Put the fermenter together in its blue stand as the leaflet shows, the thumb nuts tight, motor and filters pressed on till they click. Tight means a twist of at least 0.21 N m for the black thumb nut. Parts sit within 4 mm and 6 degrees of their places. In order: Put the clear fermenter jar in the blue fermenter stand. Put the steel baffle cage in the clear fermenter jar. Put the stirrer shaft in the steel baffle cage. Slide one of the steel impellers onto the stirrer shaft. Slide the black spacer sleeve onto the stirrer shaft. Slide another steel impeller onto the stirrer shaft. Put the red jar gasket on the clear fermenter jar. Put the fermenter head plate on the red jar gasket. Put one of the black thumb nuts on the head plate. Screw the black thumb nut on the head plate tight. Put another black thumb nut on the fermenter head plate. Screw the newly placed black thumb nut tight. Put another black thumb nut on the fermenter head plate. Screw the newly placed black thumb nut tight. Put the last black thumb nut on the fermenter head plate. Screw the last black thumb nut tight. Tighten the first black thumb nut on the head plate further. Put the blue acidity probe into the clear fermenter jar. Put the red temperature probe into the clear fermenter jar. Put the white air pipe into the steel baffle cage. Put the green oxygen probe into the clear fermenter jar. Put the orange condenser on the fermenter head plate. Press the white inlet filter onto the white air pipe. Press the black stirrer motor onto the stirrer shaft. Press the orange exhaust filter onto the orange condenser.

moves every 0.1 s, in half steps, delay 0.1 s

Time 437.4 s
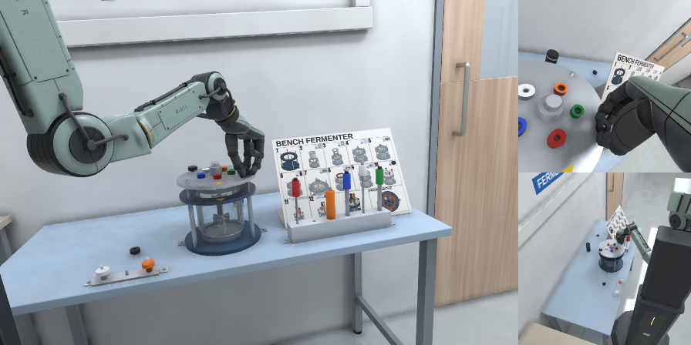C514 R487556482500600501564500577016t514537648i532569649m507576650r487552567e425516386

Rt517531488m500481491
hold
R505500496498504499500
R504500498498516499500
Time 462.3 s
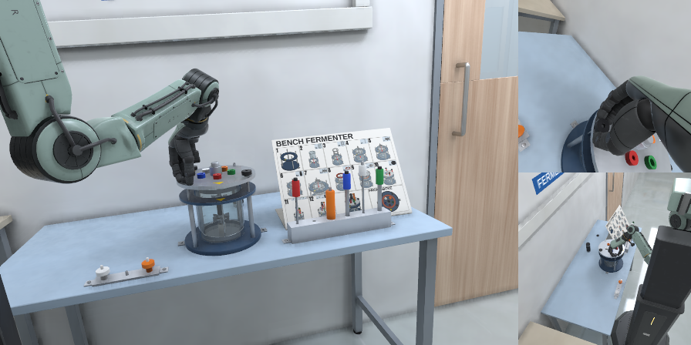C514 R447555473499600500446500584024t519533649i531578650m508577650r486548580e422517381

Ri500494500m500500499
R500502500t500504499i500497499m500498499
Rt502517496i499492497m500492497r500501497
Rt503529491i498487495m499487495r500500496
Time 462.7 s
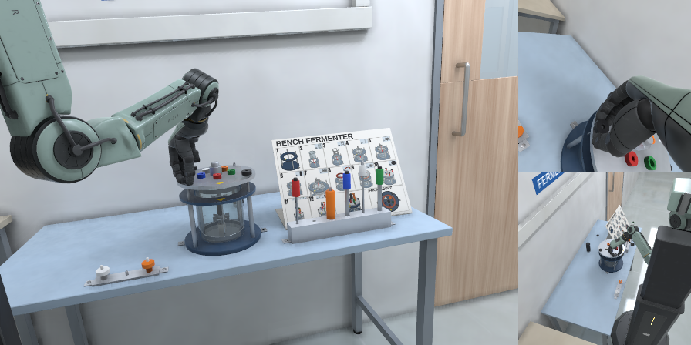C514 R447555474499600500446500584023t519532648i531574650m508575649r486548580e422517381

Rt504533488i497484494m499484493
Ri497484494r500500497
Ri497483494m499484493r500500497
Rr500500497
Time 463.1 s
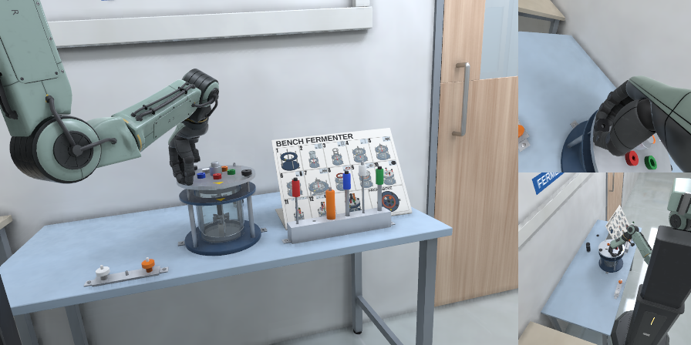C514 R447555474500600500446500584019t519535648i531574650m508574649r486549575e422517381

Rr500501497
Rr500501497
hold
Rr500501497
